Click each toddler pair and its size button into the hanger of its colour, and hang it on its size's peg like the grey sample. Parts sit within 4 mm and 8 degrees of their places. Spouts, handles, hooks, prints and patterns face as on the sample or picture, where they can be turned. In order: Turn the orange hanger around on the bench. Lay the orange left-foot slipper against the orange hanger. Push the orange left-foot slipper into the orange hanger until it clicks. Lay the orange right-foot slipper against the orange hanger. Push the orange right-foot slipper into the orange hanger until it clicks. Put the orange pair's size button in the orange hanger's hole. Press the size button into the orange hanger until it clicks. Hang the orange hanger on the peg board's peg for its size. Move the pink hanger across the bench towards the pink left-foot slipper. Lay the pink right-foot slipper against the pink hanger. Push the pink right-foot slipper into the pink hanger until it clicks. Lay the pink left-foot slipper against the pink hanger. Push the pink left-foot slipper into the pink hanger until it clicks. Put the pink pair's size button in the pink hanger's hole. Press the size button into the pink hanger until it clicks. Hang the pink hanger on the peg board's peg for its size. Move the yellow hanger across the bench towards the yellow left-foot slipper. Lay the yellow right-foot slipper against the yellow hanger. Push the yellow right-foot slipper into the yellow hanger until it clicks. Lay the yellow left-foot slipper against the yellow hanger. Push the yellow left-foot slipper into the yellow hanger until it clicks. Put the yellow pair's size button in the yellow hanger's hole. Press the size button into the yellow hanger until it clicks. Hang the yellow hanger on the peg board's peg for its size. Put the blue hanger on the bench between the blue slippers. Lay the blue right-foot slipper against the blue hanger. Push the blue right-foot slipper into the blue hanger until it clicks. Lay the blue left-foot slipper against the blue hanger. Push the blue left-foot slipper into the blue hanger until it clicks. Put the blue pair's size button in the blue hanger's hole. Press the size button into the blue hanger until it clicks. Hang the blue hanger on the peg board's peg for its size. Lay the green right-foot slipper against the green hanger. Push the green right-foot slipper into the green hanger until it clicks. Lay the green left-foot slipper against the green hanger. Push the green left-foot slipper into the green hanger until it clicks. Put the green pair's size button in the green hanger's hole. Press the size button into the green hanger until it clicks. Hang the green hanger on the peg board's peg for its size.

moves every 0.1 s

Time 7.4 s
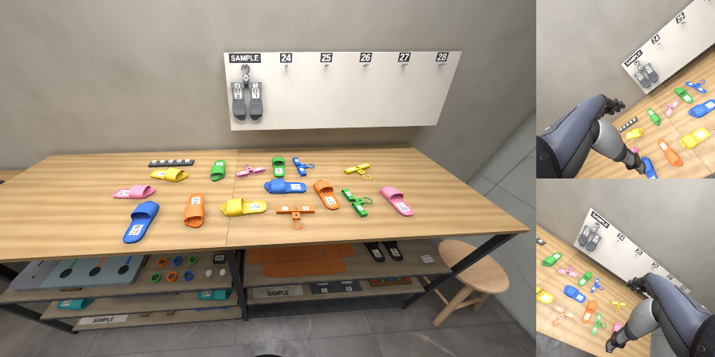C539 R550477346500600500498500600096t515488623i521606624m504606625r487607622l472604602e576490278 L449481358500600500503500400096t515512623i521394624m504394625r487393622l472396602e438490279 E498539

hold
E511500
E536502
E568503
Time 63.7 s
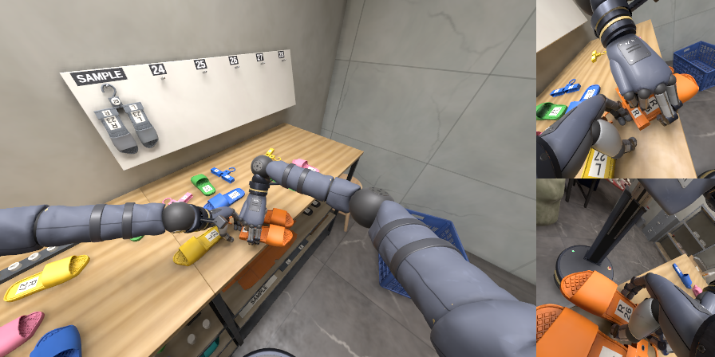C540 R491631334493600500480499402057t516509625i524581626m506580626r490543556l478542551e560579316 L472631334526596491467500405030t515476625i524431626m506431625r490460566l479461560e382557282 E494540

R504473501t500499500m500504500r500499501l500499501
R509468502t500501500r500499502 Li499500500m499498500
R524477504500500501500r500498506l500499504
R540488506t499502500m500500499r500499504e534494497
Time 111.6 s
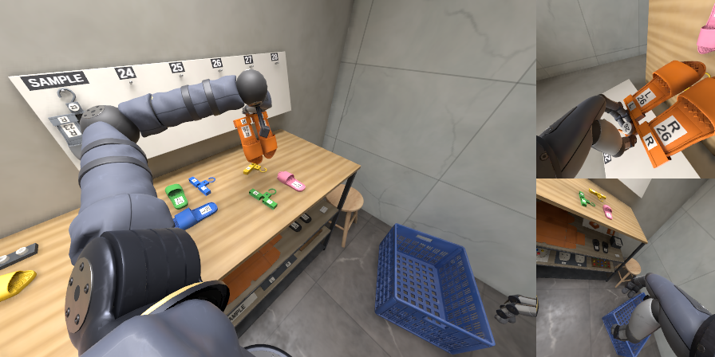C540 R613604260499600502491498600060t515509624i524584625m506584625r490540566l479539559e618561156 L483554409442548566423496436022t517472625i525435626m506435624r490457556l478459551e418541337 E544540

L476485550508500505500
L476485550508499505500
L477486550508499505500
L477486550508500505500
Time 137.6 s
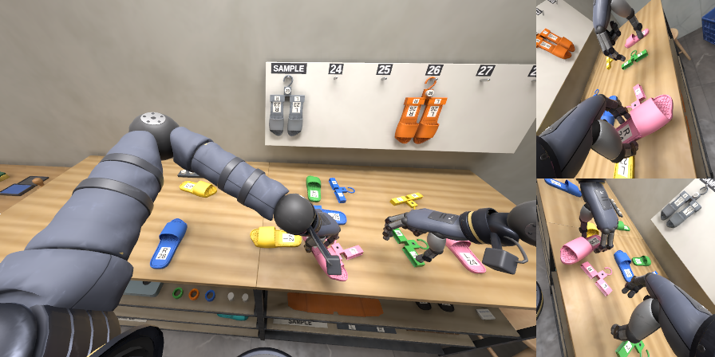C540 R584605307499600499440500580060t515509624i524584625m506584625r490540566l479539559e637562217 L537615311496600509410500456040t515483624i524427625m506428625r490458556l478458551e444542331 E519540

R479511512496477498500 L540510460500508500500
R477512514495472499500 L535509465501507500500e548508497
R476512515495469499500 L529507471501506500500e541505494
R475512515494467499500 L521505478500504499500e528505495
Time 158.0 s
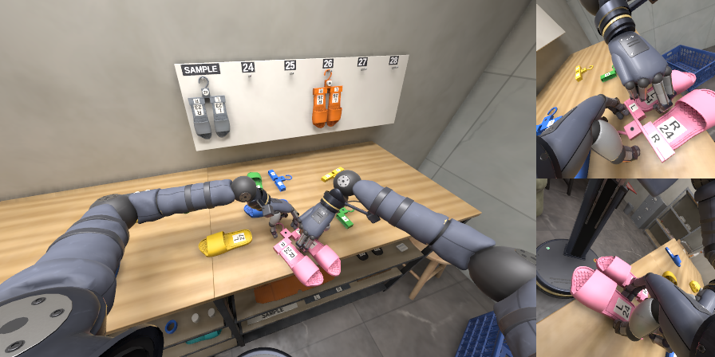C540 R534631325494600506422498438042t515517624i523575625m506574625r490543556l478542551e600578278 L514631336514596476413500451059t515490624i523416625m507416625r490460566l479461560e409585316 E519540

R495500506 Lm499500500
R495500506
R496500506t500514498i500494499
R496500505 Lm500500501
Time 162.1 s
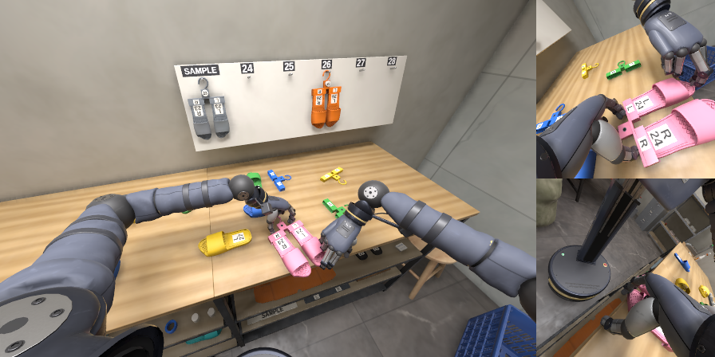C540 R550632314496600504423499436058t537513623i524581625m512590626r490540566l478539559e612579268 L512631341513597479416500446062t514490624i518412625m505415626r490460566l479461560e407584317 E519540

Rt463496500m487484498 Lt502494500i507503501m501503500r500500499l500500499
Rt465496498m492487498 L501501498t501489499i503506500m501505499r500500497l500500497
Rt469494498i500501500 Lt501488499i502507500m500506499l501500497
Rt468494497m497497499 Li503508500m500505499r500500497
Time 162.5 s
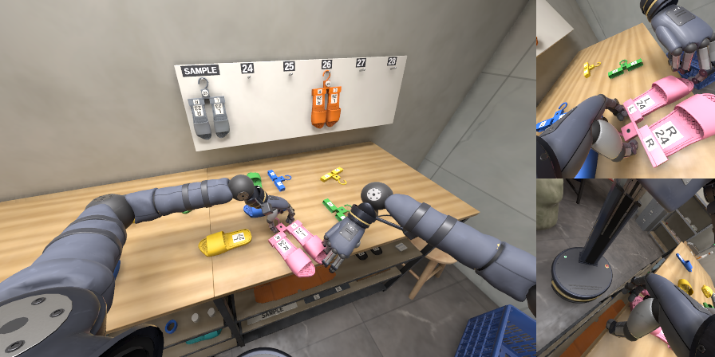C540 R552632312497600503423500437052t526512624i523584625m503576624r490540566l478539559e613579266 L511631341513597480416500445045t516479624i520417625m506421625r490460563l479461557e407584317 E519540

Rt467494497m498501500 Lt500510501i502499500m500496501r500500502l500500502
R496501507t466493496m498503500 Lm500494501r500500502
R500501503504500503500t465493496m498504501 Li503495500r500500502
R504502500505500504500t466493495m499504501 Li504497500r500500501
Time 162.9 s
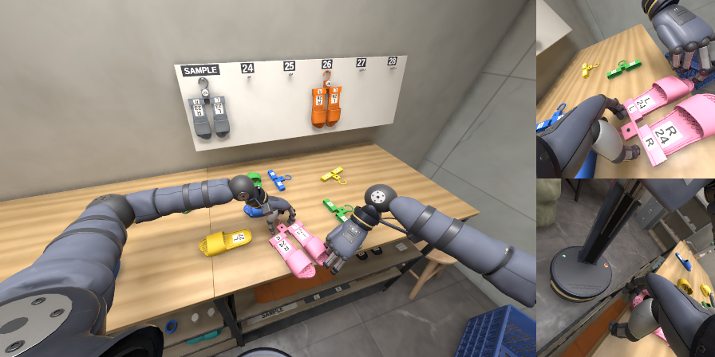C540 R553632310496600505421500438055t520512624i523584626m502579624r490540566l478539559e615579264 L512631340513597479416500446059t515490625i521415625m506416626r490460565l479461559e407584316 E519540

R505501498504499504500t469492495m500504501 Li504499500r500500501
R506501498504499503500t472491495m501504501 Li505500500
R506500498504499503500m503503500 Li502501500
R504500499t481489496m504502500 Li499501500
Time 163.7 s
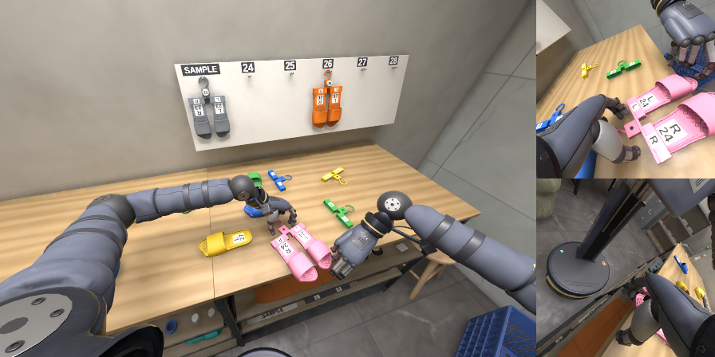C540 R556632307492599510422500438063t507506623i523584626m506584625r490540566l478539559e620580257 L512631340513597479415500447060t515491625i524415625m506416626r490460566l479461559e408584316 E519540

Rt512505502
hold
Rt502501500
hold
hold
Rt499500500
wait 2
Lt500503500i499496501m500506498
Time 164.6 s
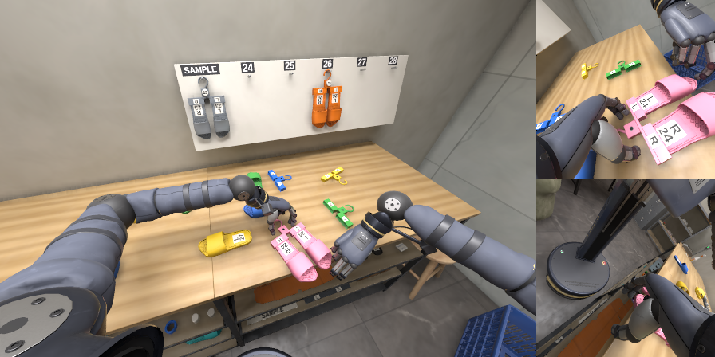C540 R556633307492599510422500438060t515510624i523584626m506584625r490540566l478539559e620580256 L512631340513597479415500447060t515491625i524415625m506416626r490460566l479461559e408584316 E519540

Lt500510500i496492501m499524487
Lt500514500i494484499m499535468
Lt500516499i495486499m500531459
Lt500510499i495491499m501516468
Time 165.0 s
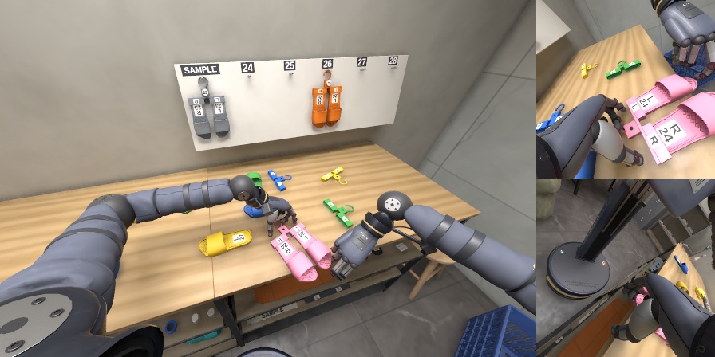C540 R556633307492599510422500438060t515510624i523584626m506584625r490540566l478539559e620580256 L512631340513597479415500447063t515502625i519402626m505447602r490460566l479461559e408584316 E519540

Lt500507498i497495499
Lm501502493
Lm500500495
hold
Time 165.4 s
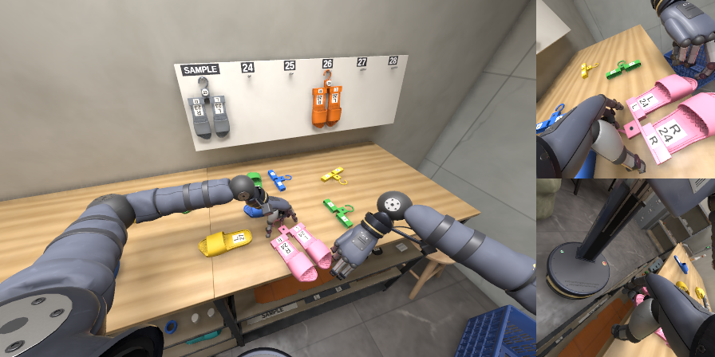C540 R556633307492599510422500438060t515510624i523584626m506584625r490540566l478539559e620580256 L512631340513597479415500447071t515512623i515395624m506457576r490460566l479461559e408584316 E519540

R500499499t500504500i500496500m500496500 L500499500
R501492499t500505500i500490500m500490500 L499491501
R501483499t500505500i500495500m500495500 L497481503
R502472497500503500500t500504500i500495500m500495500 L494469506
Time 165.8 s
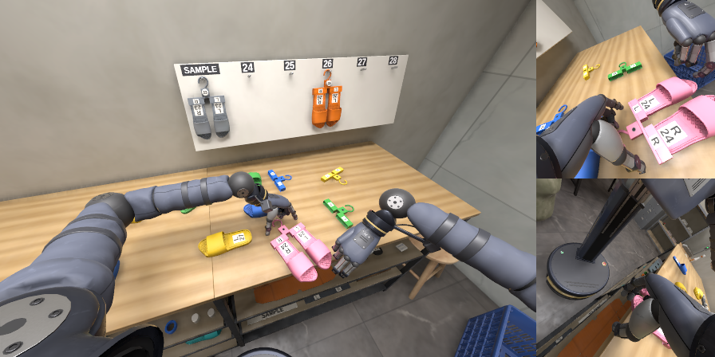C540 R556629307492599510422500438048t515514624i523577626m506577625r490540566l478539559e621579256 L512627340513597479415500447071t515512623i515395624m506456575r490460566l479461559e407582316 E519540

R505466496499507500500t500504500i500497500m500497500e510482493 L487464508501500501500
R516468492498518501500t500504500 L468472510502500502500
R527475489496530502500t500501500m500499500 L449485511503499503500
R532484487496535502500t500505499i500497499m500497499r500500499l501500499 L440491511503498503500
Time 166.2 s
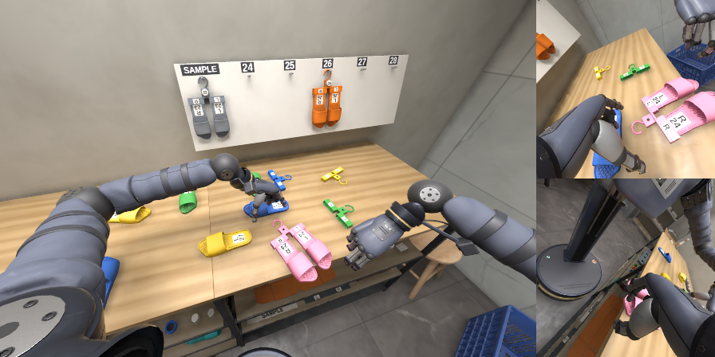C540 R563616304493599509408497461041t515518624i523574626m506574625r490540566l478539559e628572246 L499616345511598482416500446072t515512623i515395624m506456575r490460566l479461559e398575312 E519540

R532489487496536502500t500502500i501500500m500499500r500500501l501500500 L438493512504499503500
R530492488496537502500t500504500i500498500m500498500r500500499 L438494513504499504500
R529493489496537502500t500499500i500501500m500501500r500500501 L438495513505498505500
R529493489497536501500t500499500m500501500 L438494512505498505500
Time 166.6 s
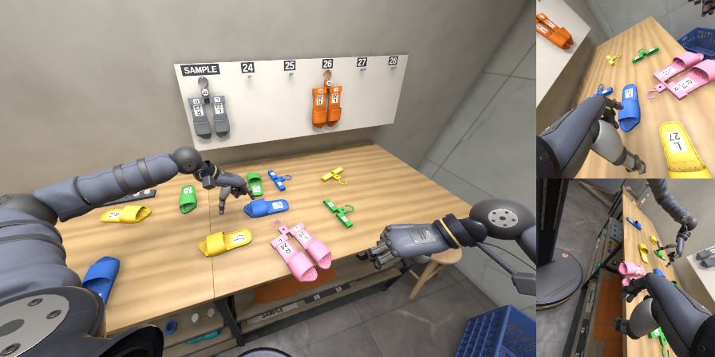C540 R575612299495600506401494509037t515521624i524572625m506573625r490540566l479539559e636568223 L475613350507599487417499445072t515512623i515395624m506456575r490460566l479461559e382567298 E519540

R529492489497536501500 L438494511505499504500
R528492489497536501500 L438494512505499504500
R529492489497536500500 L438495513506498505500
R530492489497536500500 L439496513506498505500
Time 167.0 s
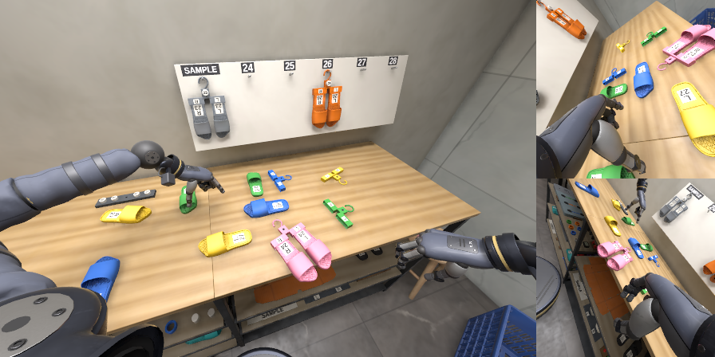C540 R590609294497600504424495565039t515520624i524573625m506574625r490540567l479539559e636561203 L444611356500600497418498442072t515512623i515395624m506456575r490460566l479461559e373558284 E519540

R531492489497535500500 L439499512506498505500
R529492489498531500500 L438502512506498505500
R527493490498525500500 L438506512506498505500
R522495492499518500500 L439509512506498505500e495495486
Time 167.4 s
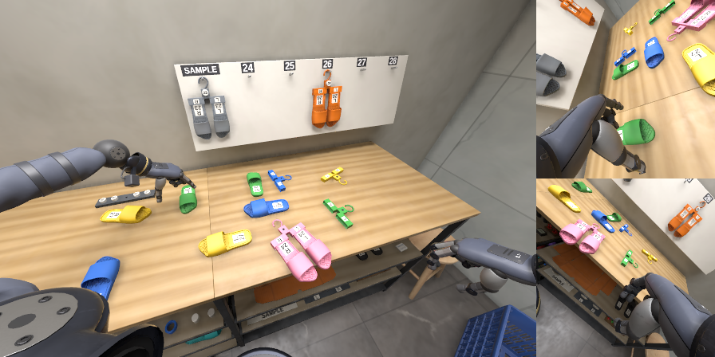C540 R602605289498600502461497592039t515520624i524573625m506574625r490540567l479539559e634555190 L417611362493600506420498440072t515512623i515395624m506456575r490460566l479461559e370551275 E519540

R515496494499513500500 L439510512506498505500
R508498497 L439510512506498504500
R503499499500502499500 L439511512505498504500
L439511512505499505500
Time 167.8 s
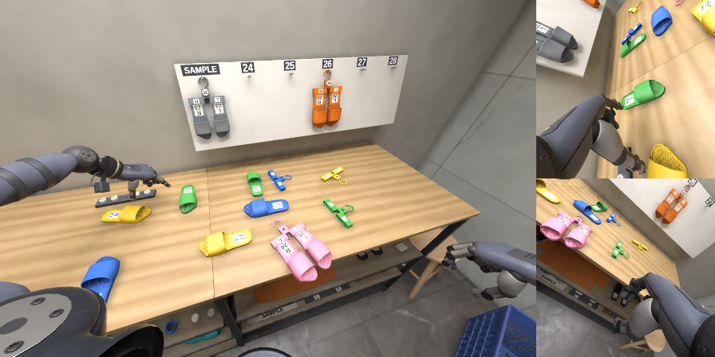C540 R607604287498600502472498596039t515520624i524573625m506574625r490540567l479539559e633553186 L393615367488598513422499437072t515512623i515395624m506456575r490460566l479461559e369550272 E519540

L439511512506499504500
L439510512505499504500
L441510512505499504500
L447509511504499503500
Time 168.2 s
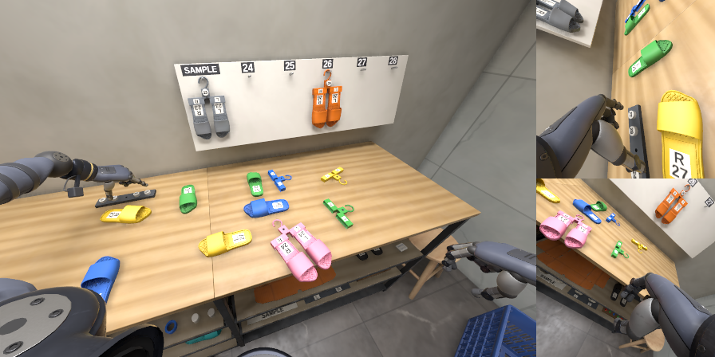C540 R607604287499600502473498596039t515520624i524573625m506574625r490540567l479539559e633553186 L363620373482596521423500436072t515512623i515395624m506456575r490460566l479461559e370554276 E519540

L455508509503499503500
L467505507502499502500
L478503504
L489501502501499501500
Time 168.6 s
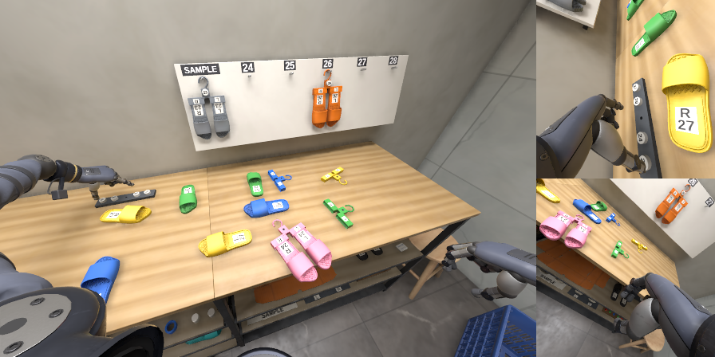C540 R607604287499600502473498596039t515520624i524573625m506574625r490540567l479539559e633553186 L348623376480595524424500435072t515512623i515395624m506456575r490460566l479461559e373559284 E519540

hold
hold
L500500499
hold
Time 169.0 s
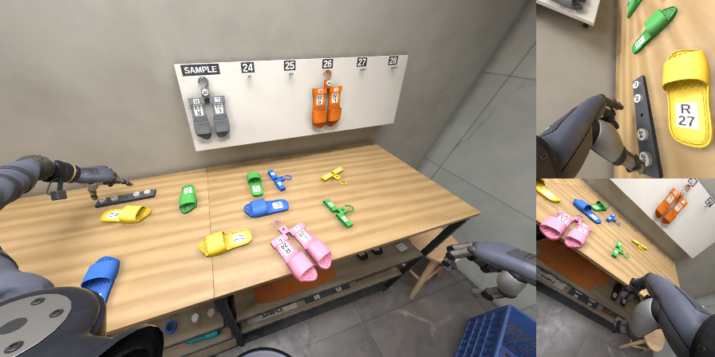C540 R607604287499600502473498596039t515520624i524573625m506574625r490540567l479539559e633553186 L347623376479595524425500434072t515512623i515395624m506456575r490460566l479461559e373559285 E519540

R500500501
hold
hold
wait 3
L498506498t500492502i500508502
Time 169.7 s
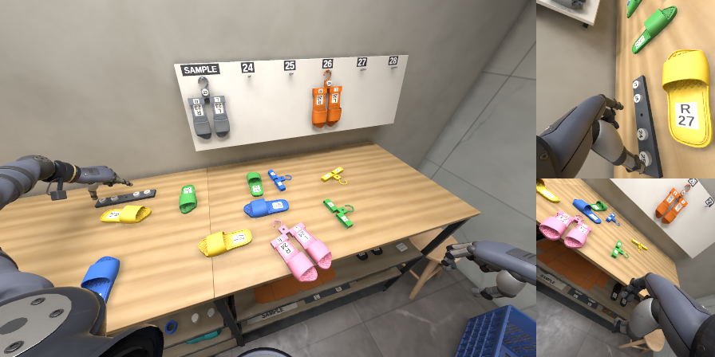C540 R607604287499600502473498596039t515520624i524573625m506574625r490540567l479539559e633553186 L347623376479595524425500434072t515512623i515395624m506456575r490460566l479461559e373559284 E519540

L497511496t500483502i500517502
L498514496t500484501
L499513498t500488500i500511500
L499511500t500490500i500510500
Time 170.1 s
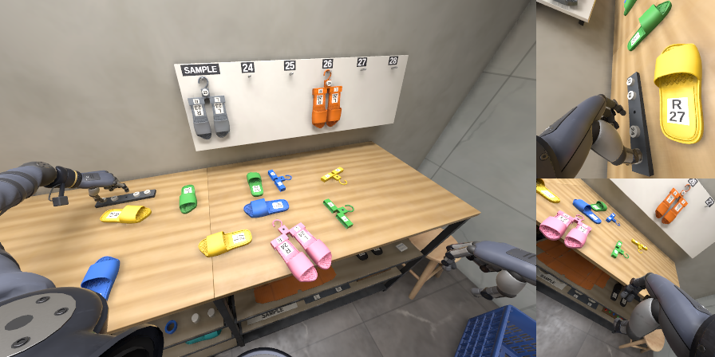C540 R607604287499600502473498596039t515520624i524573625m506574625r490540567l479539559e633553186 L346627375478595525425500434047t514496624i515412626m506456575r490460566l479461559e374560285 E519540

L499511501t501486500i500510499
Lt502486500i500510499
R497499503499500500500 Li499512500
L500510504t503487500i500505500
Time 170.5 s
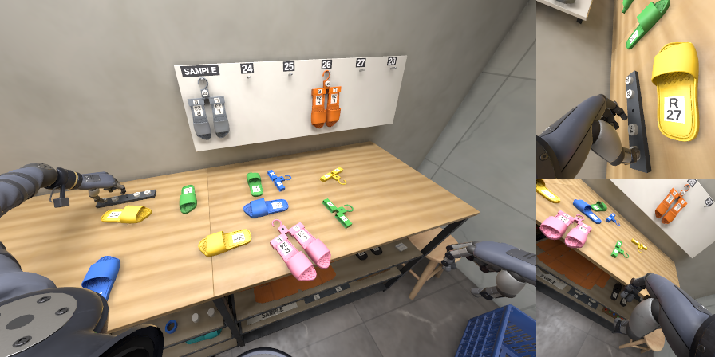C540 R606604288498600502473498596039t515520624i524573625m506574625r490540567l479539559e632554187 L344628375477594524425498433037t513493624i515425625m506456575r490460566l479461559e373560286 E519540

Li500504500
Lt502487500i500503500
L502508505
L502505505t502486500
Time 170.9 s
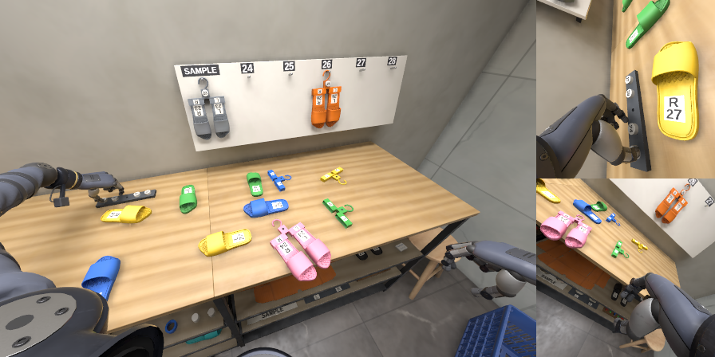C540 R606604288498600502473498596039t515520624i524573625m506574625r490540567l479539559e632554187 L344628375476594524426498433034t513492624i515430625m506456574r490460566l479461559e373560286 E519540

L502504504
L502505504t501486500
Lt501491500
Lt501494500i501505499m500500499
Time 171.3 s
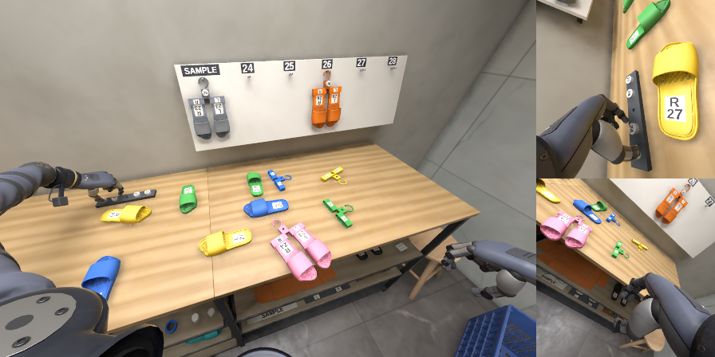C540 R606604288498600502473498596039t515520624i524573625m506574625r490540567l479539559e632554187 L345627375477594524425499434032t515491625i515430625m506456574r490460566l479461559e373560286 E519540

Lt501489499i501510498m500500497r500500498l500499498
Lt501487499i501510498m500500497r500500497l501500497
Lt501485499i501508498m500500497r500500497l501499497
Lt501484499i500505499m500500497r500500497l501499497
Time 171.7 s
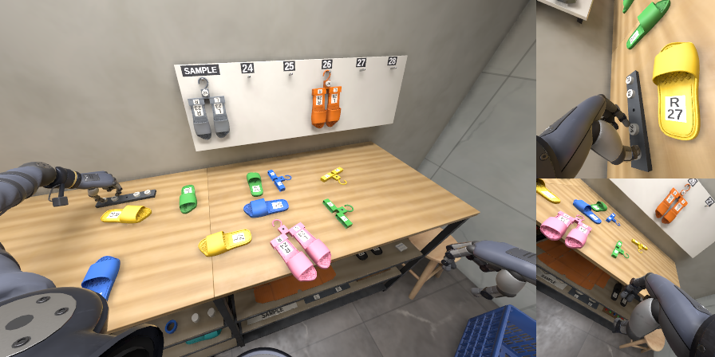C540 R606604288498600502473498596039t515520624i524573625m506574625r490540567l479539559e633554187 L345627375477594524425498434026t515490624i517441623m506457571r490460563l479460556e373560286 E519540

Lt501484499i500504499m500500497r500500497
Lm500500497r500500497l500500498
Lt501484498i500503499m500500497r500500497l500500498
Lt501486498i500503499m500500497l500500498
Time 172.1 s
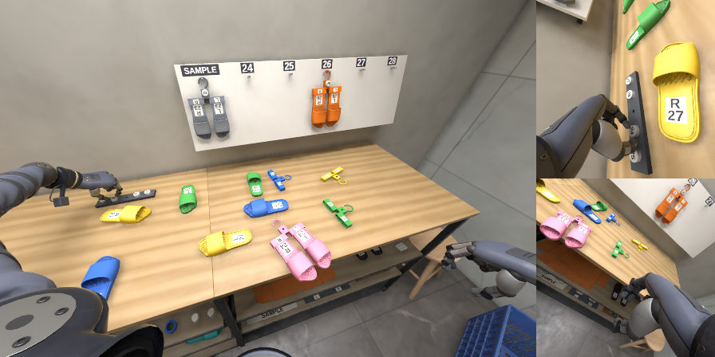C540 R606604287498600502473498596039t515520624i524573625m506574625r490540567l479539559e633554187 L345628375478595524425499434010t515476623i517445622m506456567r490460559l479460553e374560285 E519540

Lt501492499i501504500m500500497r500499497l500499498
Lt500496500i500502501m500499498r500499498
Lt500494500i500504500m500499498r500499499
Lt501492499i501507498r499499499l500499499
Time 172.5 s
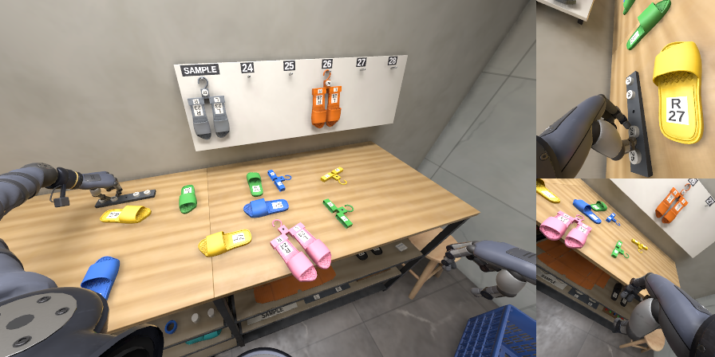C540 R606604287498600502473498596039t515520624i524573625m506574625r490540567l479539559e633554187 L345628376478594525425500434010t515475624i516445624m506456564r490459557l478459552e374561286 E519540

Lt501491499i501509498
Lt501491498r500499499
Lr500498499
hold
L499497500499502500500t501491498i502509497
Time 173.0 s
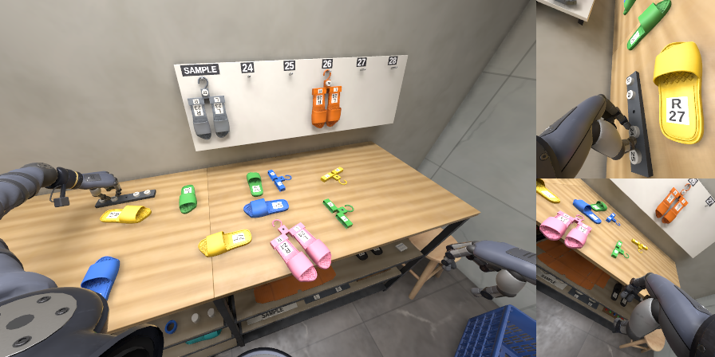C540 R606604287498600502473498596039t515520624i524573625m506574625r490540567l479539559e633554187 L346628376479594525425500434009t515475624i516446624m506456563r490457556l478458551e374561286 E519540

L500490499498505501500
L506482497497508501500t501494499i501506498
L516475493496511501500t500497500i500503500r500500501
L533476489495515500500t500496500i500503500
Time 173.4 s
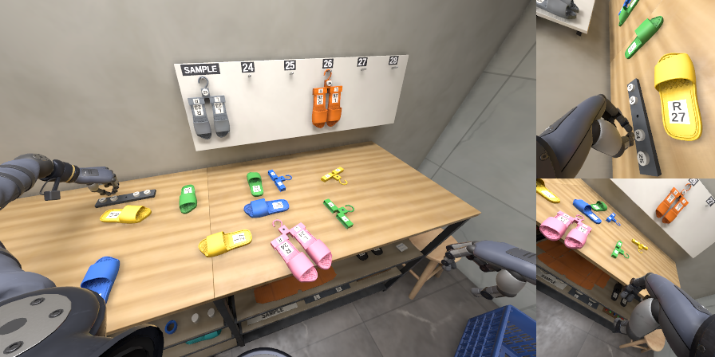C540 R607604287498600501473498596039t515520624i524573625m506574625r490540567l479539559e633553186 L349621374480595523418497444000t516467622i518453623m506456563r490457556l478458551e374559284 E519540

L549483487493519500500t499501502i499495503m500501511r500503510l501503509
L557490487492523500500t499500502i499496503
L553493489492523500500t499498501
L530497494495514500500t500495500
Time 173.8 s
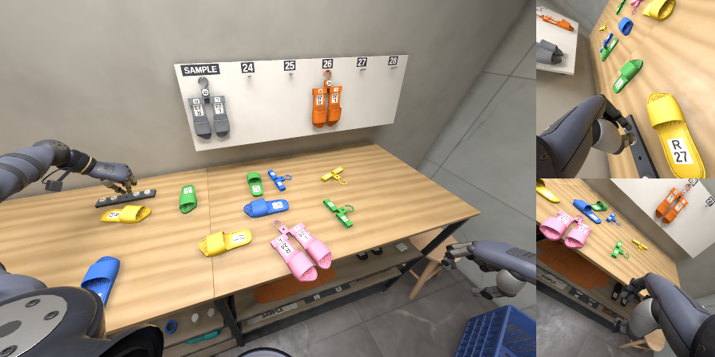C540 R606604287498600501473498596039t515520624i524573625m506574625r490540567l479539559e633554186 L369616369485597519405492469000t515467624i517448626m506457573r490460565l479461559e372556281 E519540

Lt500494500
L500500500500500499500t500495500
Lt500495500
L500500500t500497500i500501500
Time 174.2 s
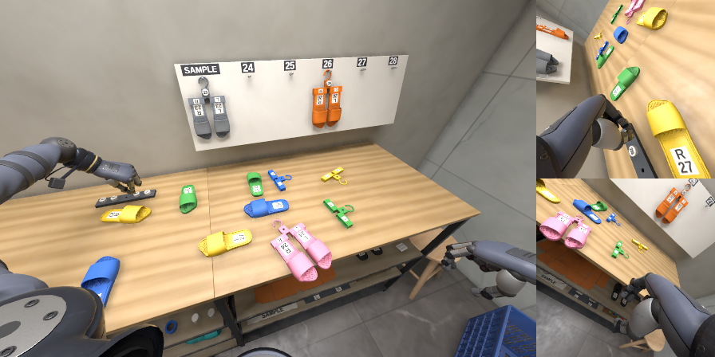C540 R607604287498600501473498596039t515520624i524573625m506574625r490540567l479539559e633554186 L374616368487598517403491476000t515462625i517450625m506457574r490460566l479461560e372556282 E519540

Lt500497499i500503499l500500499
Lt501501499i500498500
Lt500509500i499489501
L500500500t500514500i498482501
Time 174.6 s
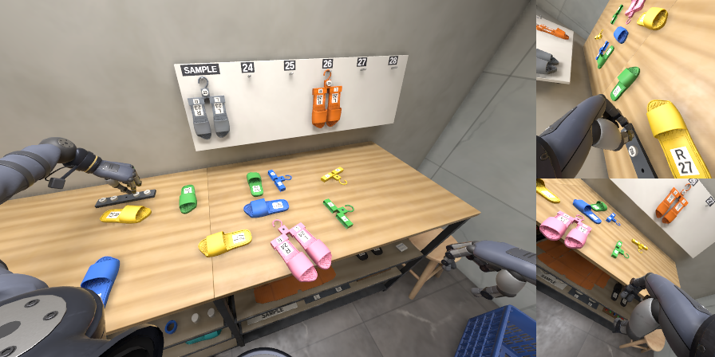C540 R607604287498600501473498596039t515520624i524573625m506574625r490540567l479539559e633554186 L373616368487598517403491476000t515463624i516446626m506457574r490460566l479461559e372556282 E519540

Li499484500l500500501
Li499491499
hold
hold
